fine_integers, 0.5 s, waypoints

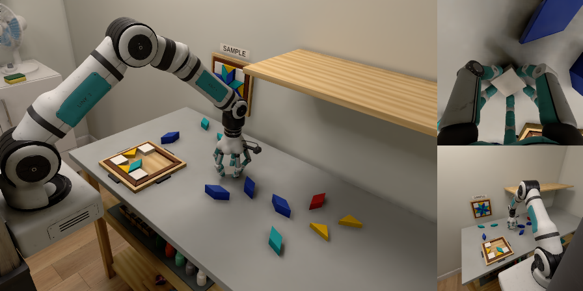R 647 -127 23, 0 0 -100, -74 67 0, 54, tips 0 -36 146, 31 -10 147, 20 28 147, -20 29 146, -33 -11 147. Base. Camera -114 -735 722, 64 56 -52, 68 -73 4
64677,-12661,2267,12669,-28726,53,5421,0,-3561,14623,3052,-999,14688,2026,2820,14690,-2025,2853,14648,-3261,-1074,14675,0,0,0

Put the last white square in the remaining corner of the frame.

64528,-12418,3695,12569,-28846,10,3572,0,-3161,14523,2652,-899,14488,1701,2265,14540,-1742,2341,14530,-2733,-868,14458,-4,-4,0
